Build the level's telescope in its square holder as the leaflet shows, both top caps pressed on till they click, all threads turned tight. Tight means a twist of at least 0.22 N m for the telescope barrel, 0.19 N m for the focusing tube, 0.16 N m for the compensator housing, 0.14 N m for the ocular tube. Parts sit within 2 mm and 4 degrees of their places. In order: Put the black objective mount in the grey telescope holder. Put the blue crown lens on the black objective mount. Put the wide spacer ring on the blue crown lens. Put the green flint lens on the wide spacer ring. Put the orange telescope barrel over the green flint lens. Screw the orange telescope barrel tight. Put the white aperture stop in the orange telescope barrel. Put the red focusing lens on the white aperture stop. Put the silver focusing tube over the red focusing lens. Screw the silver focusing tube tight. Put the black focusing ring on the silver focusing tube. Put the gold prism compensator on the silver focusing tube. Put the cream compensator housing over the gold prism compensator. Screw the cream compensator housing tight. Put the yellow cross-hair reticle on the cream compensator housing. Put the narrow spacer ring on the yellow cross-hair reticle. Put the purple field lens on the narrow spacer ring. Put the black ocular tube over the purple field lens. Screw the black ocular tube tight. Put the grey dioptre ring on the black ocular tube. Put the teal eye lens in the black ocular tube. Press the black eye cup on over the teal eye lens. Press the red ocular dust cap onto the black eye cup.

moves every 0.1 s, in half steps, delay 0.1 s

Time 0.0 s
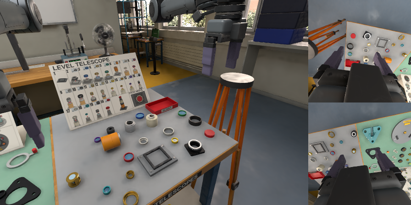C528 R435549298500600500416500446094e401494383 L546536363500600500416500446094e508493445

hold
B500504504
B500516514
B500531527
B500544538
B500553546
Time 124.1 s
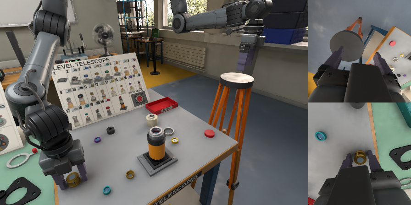C528 R436607326500600500410500456049e414505396 L595552419500600500433500426094e538508488

R500500500500500500480
hold
hold
hold
hold
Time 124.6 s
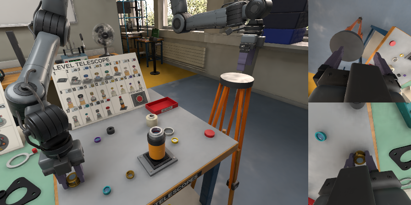C528 R436606326500600500410500456033e414505396 L595552419500600500433500426094e538508488

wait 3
R508488503500498500500
R518476505500494500500
R533466510500486500500
R547458515502476500500
R561454520502468500500
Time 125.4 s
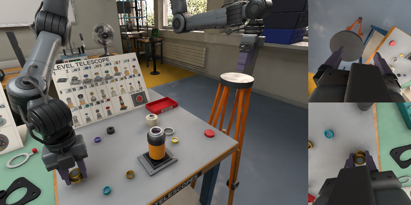C528 R441601327500600500414500449033e415506399 L595552419500600500433500426094e538508488

R565452520500464500500
R567452522500464500500
R569454522500466500500
R569452520500466500500
R569454520502464500500
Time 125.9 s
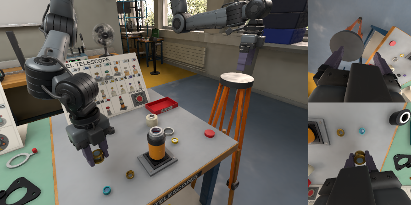C528 R459587333500600499436499424033e421508402 L595552419500600500433500426094e538508488

R569454520502464500500e566514508
R569454520500464500500e587516526
R569454520500464500500e598512540
R569454522502466500500e596506542
R571456523500466502500e576498537
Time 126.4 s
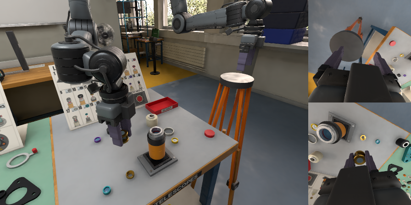C528 R478574339500600500465500406033e443511410 L595552419500600500433500426094e538508488

R571458523500466502500e556498528
R565466520500468500500e543496517
R559478518500472500500e524496506
R545498513500476500500e503500492
R529514510500482500500
